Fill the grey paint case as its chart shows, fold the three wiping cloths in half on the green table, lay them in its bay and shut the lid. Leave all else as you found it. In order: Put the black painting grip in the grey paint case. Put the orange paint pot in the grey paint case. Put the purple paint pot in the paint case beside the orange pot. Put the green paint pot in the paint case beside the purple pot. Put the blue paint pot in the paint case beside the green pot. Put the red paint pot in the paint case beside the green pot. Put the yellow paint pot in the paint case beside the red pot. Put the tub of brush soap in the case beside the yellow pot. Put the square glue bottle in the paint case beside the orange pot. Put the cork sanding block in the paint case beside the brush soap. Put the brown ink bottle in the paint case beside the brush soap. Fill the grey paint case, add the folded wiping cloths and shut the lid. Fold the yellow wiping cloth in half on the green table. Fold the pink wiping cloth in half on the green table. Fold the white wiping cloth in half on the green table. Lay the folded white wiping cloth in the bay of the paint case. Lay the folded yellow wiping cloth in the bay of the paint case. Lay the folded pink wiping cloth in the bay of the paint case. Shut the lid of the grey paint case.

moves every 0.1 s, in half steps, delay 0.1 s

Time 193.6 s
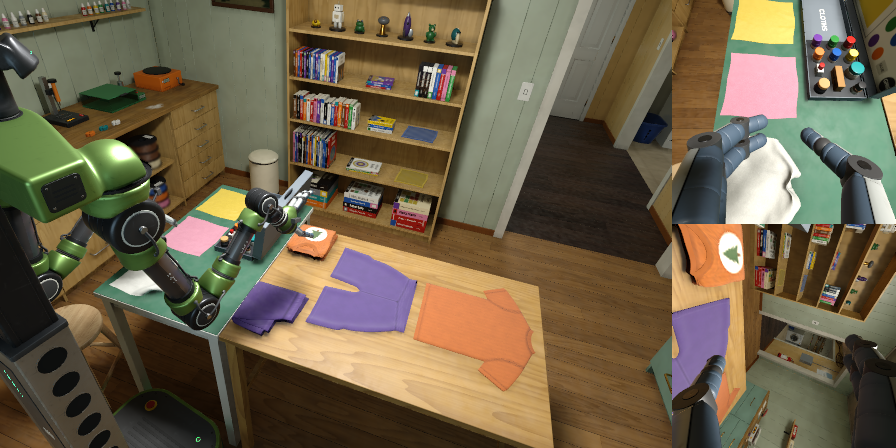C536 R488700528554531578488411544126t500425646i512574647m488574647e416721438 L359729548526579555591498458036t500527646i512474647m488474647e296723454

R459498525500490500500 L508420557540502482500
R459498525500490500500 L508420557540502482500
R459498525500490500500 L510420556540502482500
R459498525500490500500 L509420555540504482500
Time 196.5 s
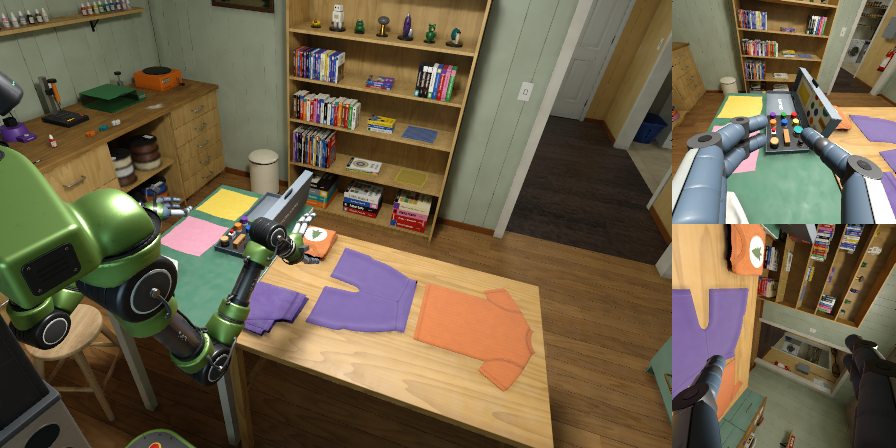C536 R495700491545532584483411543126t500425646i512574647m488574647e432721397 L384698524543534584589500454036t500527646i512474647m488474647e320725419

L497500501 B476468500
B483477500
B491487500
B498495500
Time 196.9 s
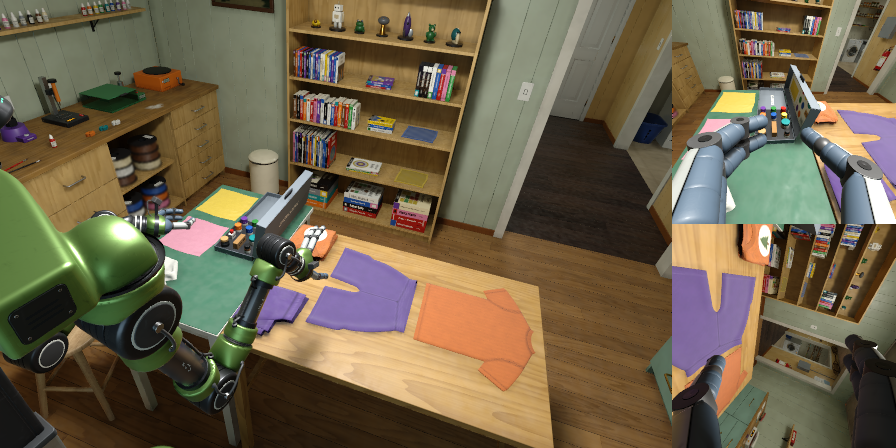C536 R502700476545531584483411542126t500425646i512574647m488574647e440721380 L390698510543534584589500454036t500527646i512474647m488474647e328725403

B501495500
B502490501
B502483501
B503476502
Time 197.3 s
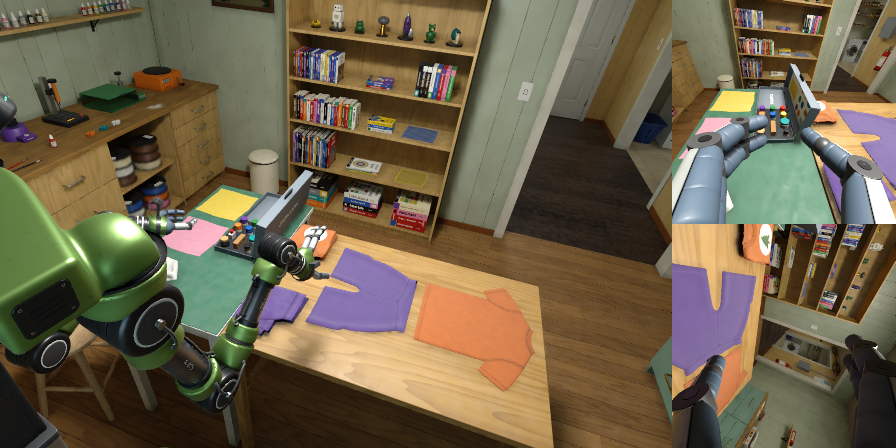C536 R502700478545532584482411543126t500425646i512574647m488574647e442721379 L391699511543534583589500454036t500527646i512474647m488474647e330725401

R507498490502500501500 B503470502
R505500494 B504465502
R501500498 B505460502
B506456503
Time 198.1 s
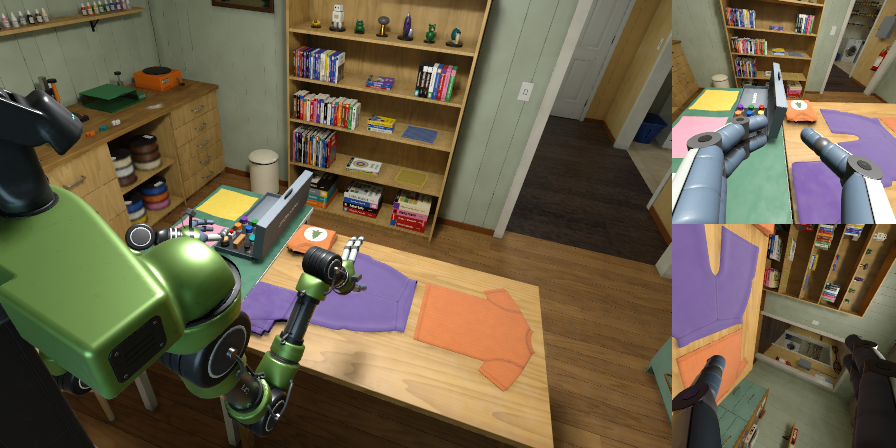C536 R532700466544531584482411542126t500425646i512574647m488574647e470721368 L421698497542534584589500455036t500527646i512474647m488474647e358725389

B508435504
B509432504
B509429504
B509427505
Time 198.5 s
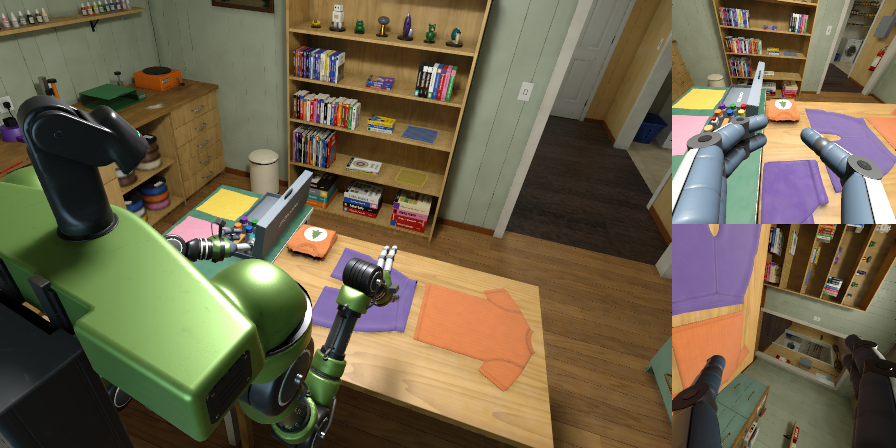C536 R553700458543531585482411542126t500425646i512574647m488574647e495721359 L441698489541534585590500456036t500527646i512474647m488474647e382725379

B509426505
B509424505
B510423504
B510423504
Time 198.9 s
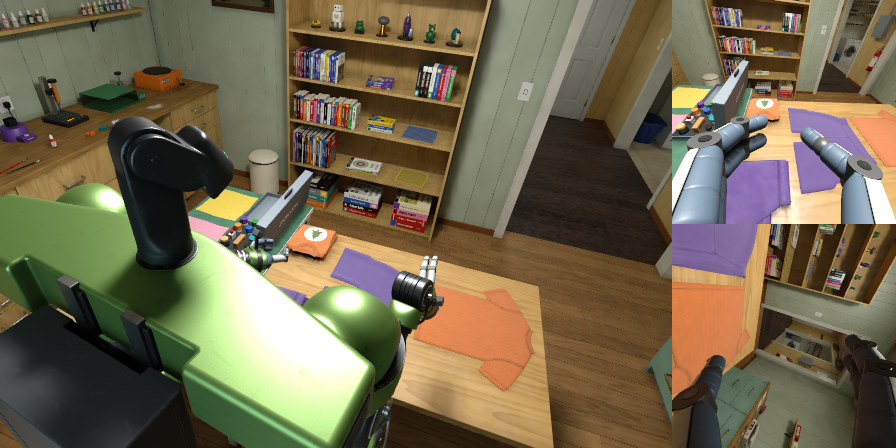C536 R584700448541531585481411542126t500425646i512574647m488574647e523721349 L471698477540534585591500458036t500527646i512474647m488474647e410725367

B510424504
B509424505
B509424505
B509426505
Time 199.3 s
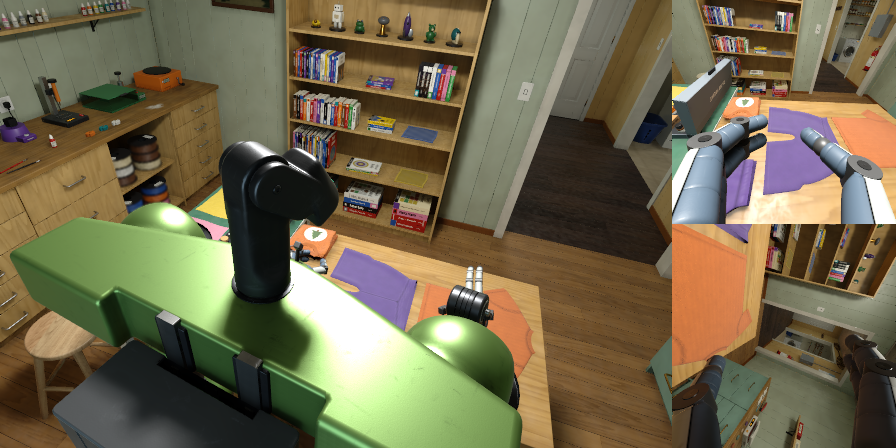C536 R609700440540531586481411542126t500425646i512574647m488574647e552721339 L496698468539534586591500459036t500527646i512474647m488474647e439725356

B509428504
B509431504
B509433504
B508436504
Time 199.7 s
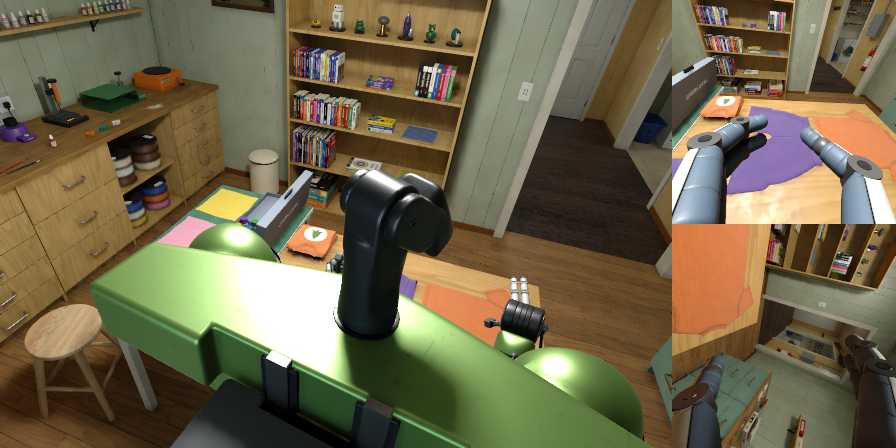C536 R639700430539531587480411541126t500425646i512574647m488574647e580721330 L526698456538534586592500460036t500527646i512474647m488474647e467725345

B507440504
B507444503
B506448503
B506452503
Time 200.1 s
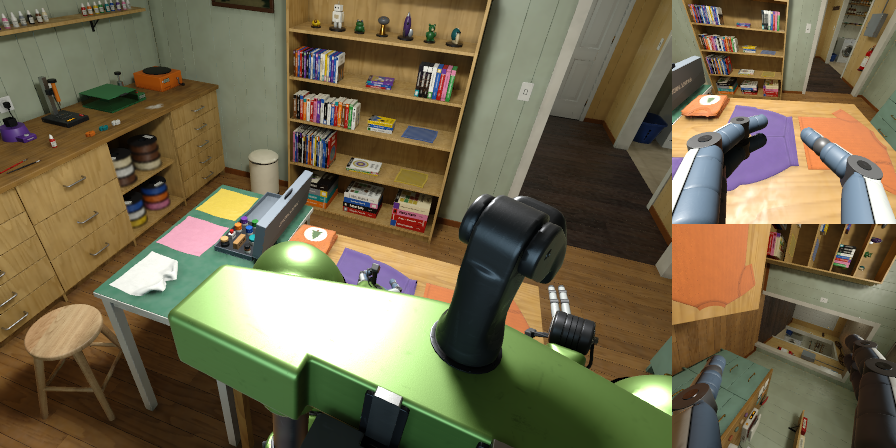C536 R661700424538531587480411541126t500425646i512574647m488574647e604721323 L547698449537534587592500461036t500527646i512474647m488474647e490725337

B505457503
B505462502
B504468502
B503474502
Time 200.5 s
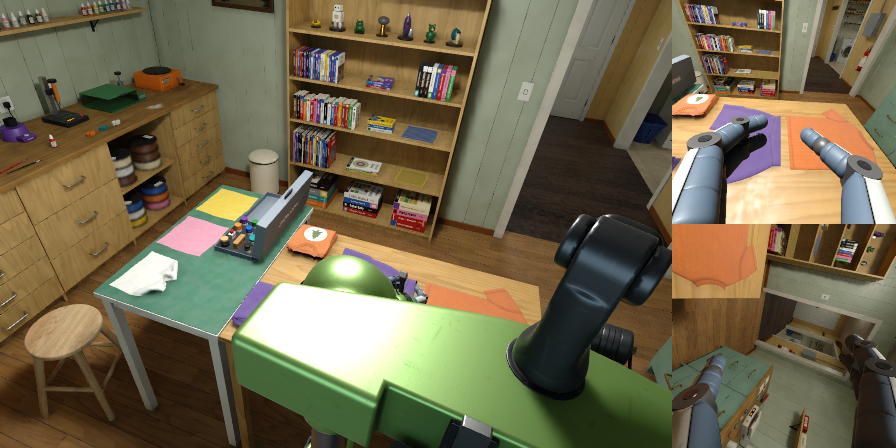C536 R676700419538531587480411541126t500425646i512574647m488574647e621721317 L563698443536534587592500462036t500527646i512474647m488474647e508725331

B502479501
B502485501
B502490500
hold
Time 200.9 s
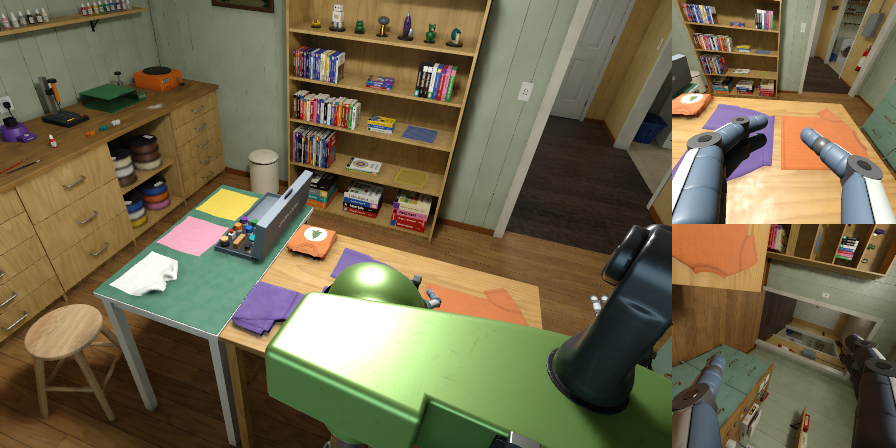C536 R683700417537531587479411541126t500425646i512574647m488574647e630721315 L569698441536534587592500462036t500527646i512474647m488474647e516725328

B500496500
B500491501
B500483502
B501476502
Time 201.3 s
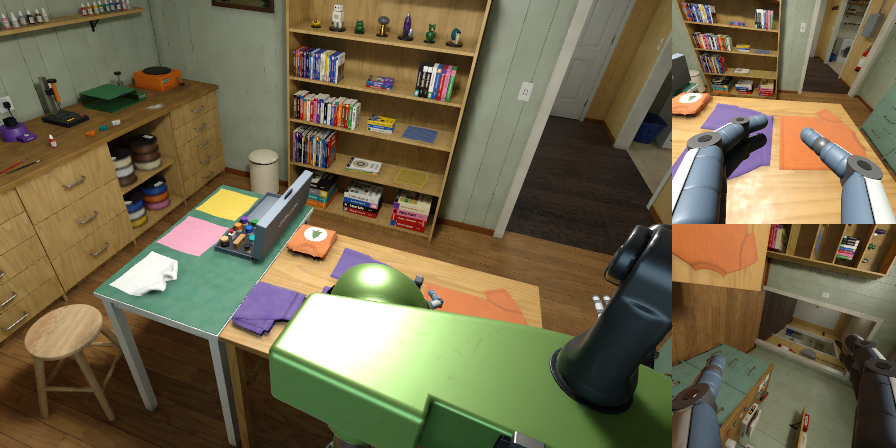C536 R684700417537531587479411541126t500425646i512574647m488574647e632721314 L571698441536534587592500462036t500527646i512474647m488474647e518725327

B501470502
B502464502
B502458503
B503453504
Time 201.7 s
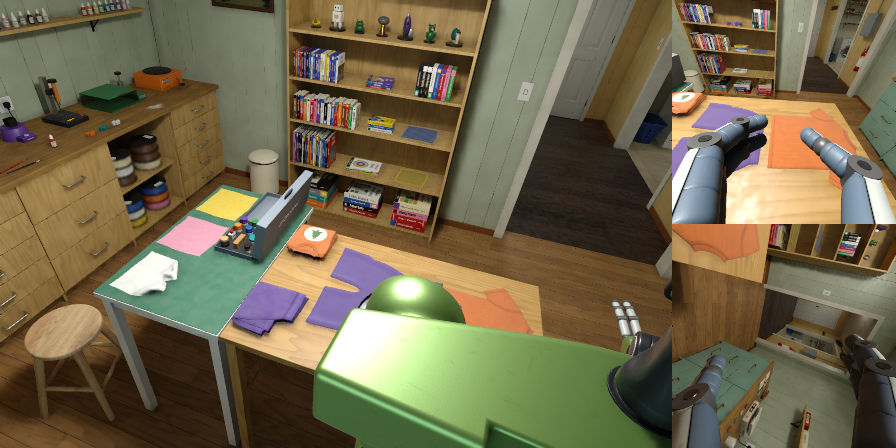C536 R695700413537531587479411541126t500425646i512574647m488574647e643721310 L581698436535534587593500462036t500527646i512474647m488474647e529725322

B503448504
B503443504
B502439505
B503435505
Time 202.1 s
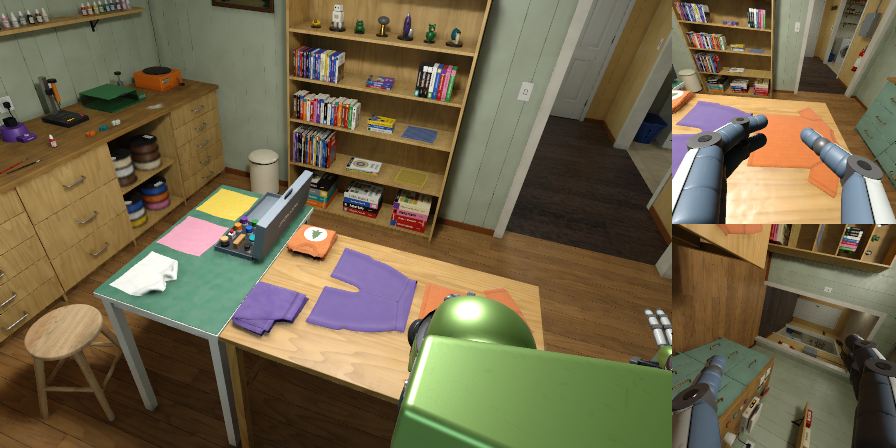C536 R715700406536531588478411541126t500425646i512574647m488574647e662721303 L601698428534534588593500464036t500527646i512474647m488474647e548725315

B503431505
B504428505
B504427506
B504425506
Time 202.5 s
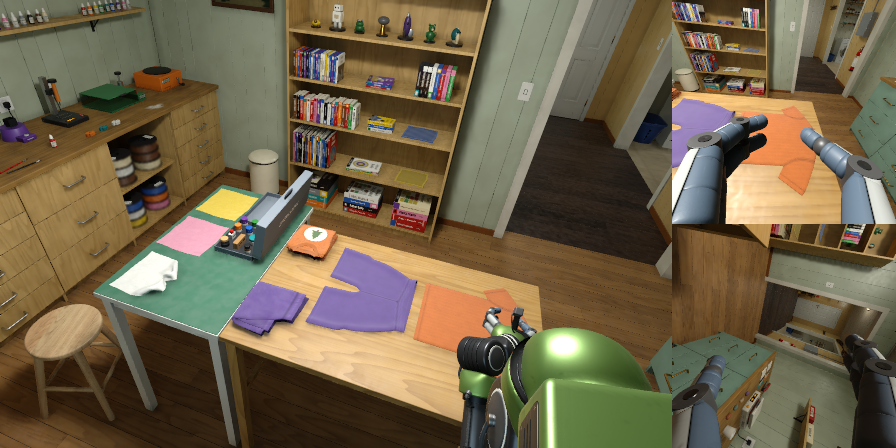C536 R740700398534531588478411540126t500425646i512574647m488574647e687721294 L625698418533534588594500465036t500527646i512474647m488474647e573725304

B503424506
B503423505
B504424505
B504425506
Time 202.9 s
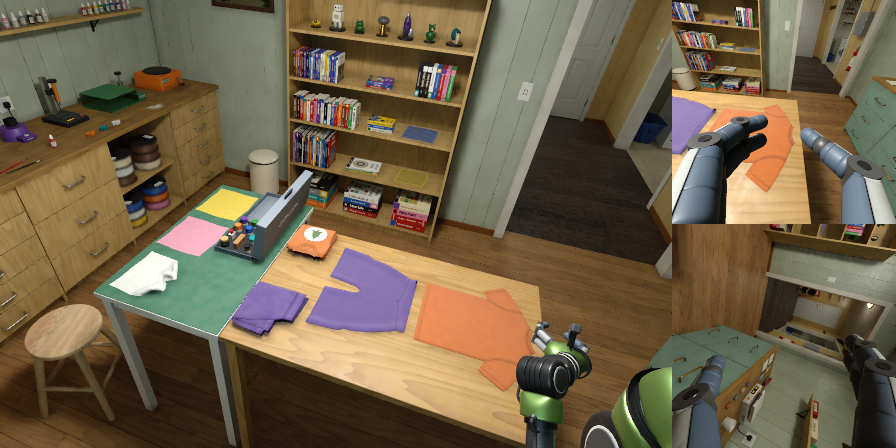C536 R767700389533531589477411540126t500425646i512574647m488574647e716721285 L652698407531534589594500467036t500527646i512474647m488474647e602725293

B504426506
B503428505
B503431505
B503434505
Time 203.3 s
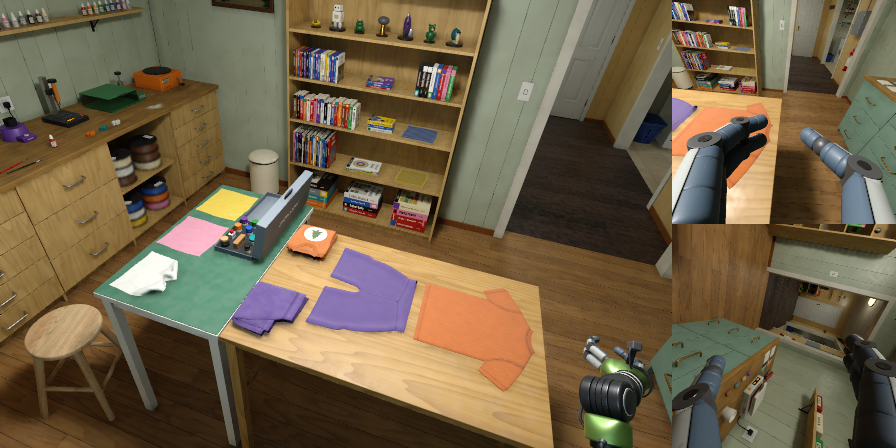C536 R794700381532531590477411539126t500425646i512574647m488574647e745721276 L679698398530534589595500468036t500527646i512474647m488474647e630725282

B503437505
B503442504
B503447504
B503452504
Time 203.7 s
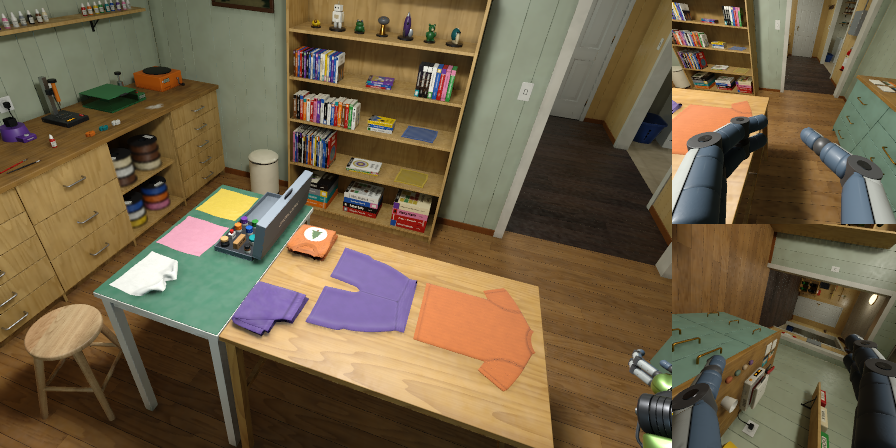C536 R816700375530531590476411539126t500425646i512574647m488574647e769721269 L701698389529534589595500469036t500527646i512474647m488474647e654725273

B502457504
B501463503
B501469502
B501475501
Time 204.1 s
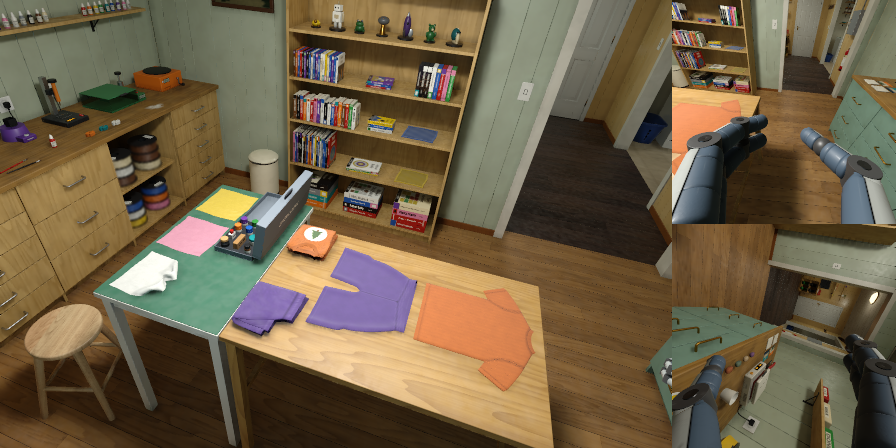C536 R831700371529531590476411539126t500425646i512574647m488574647e786721265 L716698385528534590595500470036t500527646i512474647m488474647e671725267

B501481501
B501488501
hold
hold
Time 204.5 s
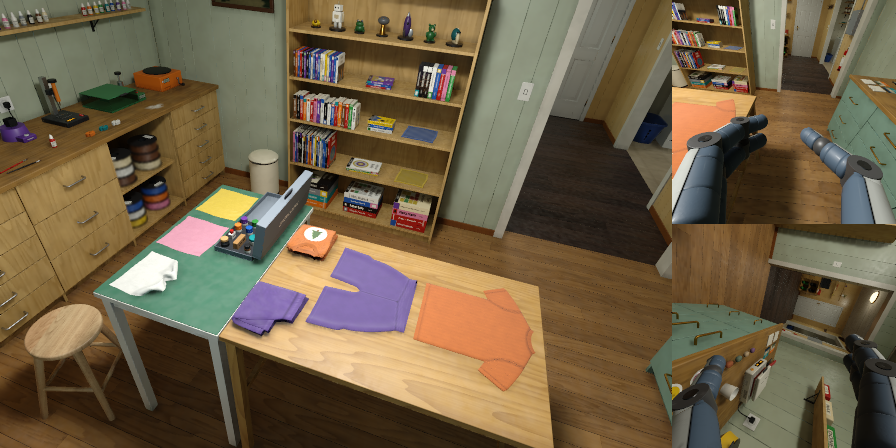C536 R837700369529531590476411539126t500425646i512574647m488574647e794721262 L722698382528534590596500471036t500527646i512474647m488474647e679725265

hold
hold
hold
hold
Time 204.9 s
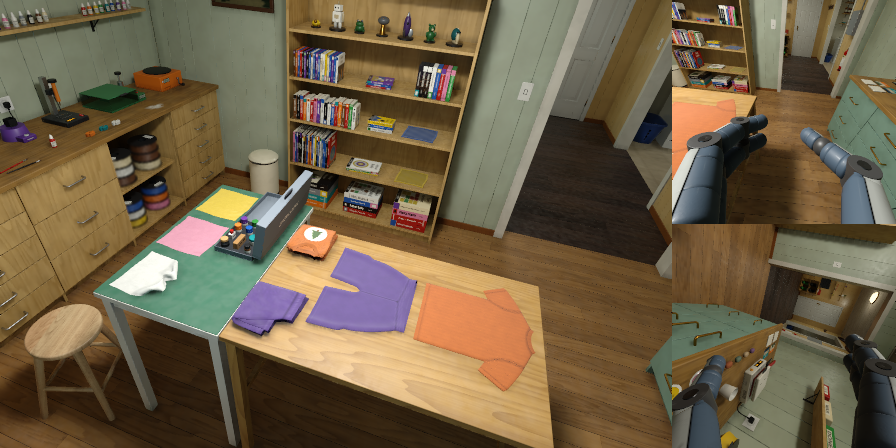C536 R836700370529531590475411539126t500425646i512574647m488574647e794721262 L721698383528534590596500471036t500527646i512474647m488474647e679725265

hold
hold
hold
hold
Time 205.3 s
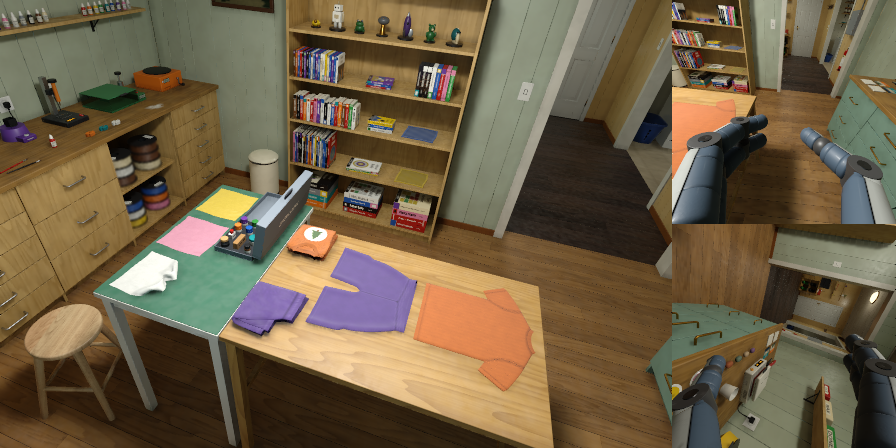C536 R837700369529531590476411539126t500425646i512574647m488574647e794721262 L722698383528534590596500470036t500527646i512474647m488474647e679725265

B501500500
B504500500
B508500500
B511500500
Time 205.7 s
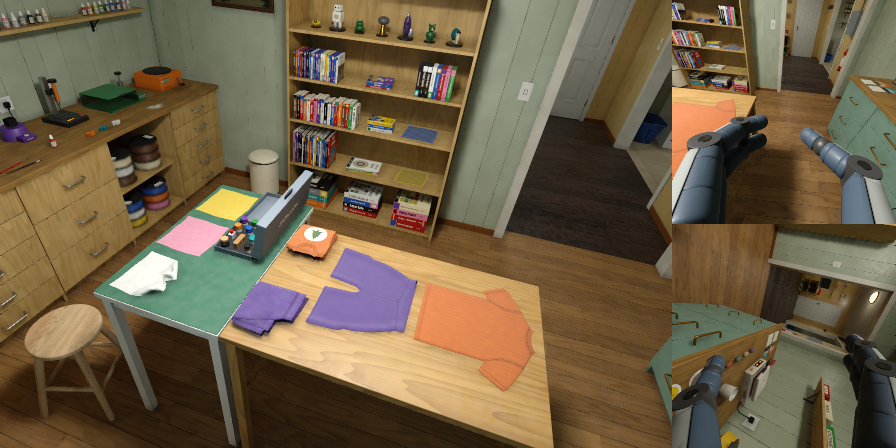C536 R837700370529531590476411539126t500425646i512574647m488574647e794721263 L721698383528534590596500470036t500527646i512474647m488474647e680725265

B514500500
B517500500
B520500500
B523500500
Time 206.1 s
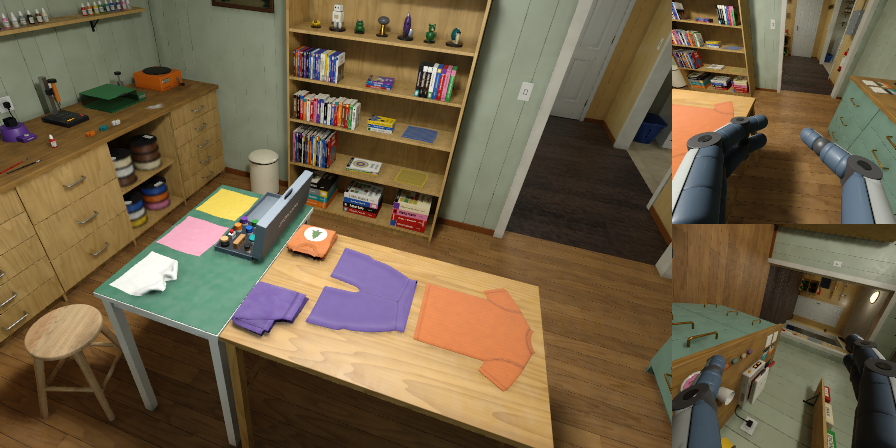C536 R839700376529531590476411539126t500425646i512574647m488574647e796721268 L724698389528534590596500471036t500527646i512474647m488474647e681725271

B526500500
B529500500
B532500500
B535500500
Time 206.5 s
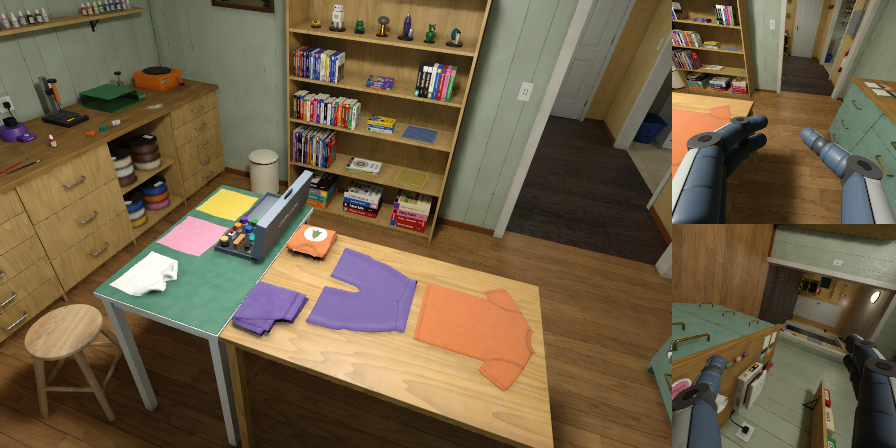C536 R843700386529531590476411539126t500425646i512574647m488574647e799721278 L727698399528534590596500471036t500527646i512474647m488474647e685725280

B538500500
B540500500
B543500500
B545500501
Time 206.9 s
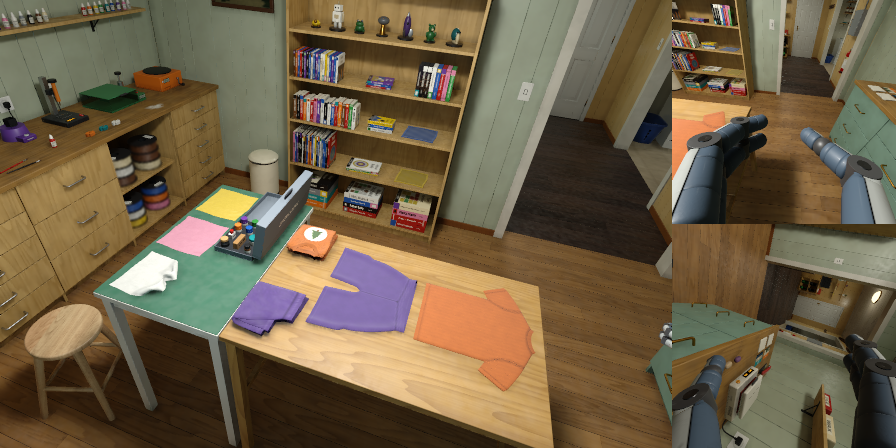C536 R847700399529531590476411539126t500425646i512574647m488574647e804721292 L732698412528534590596500471036t500527646i512474647m488474647e690725295

B548500501
B550500500
B552500500
B554500500
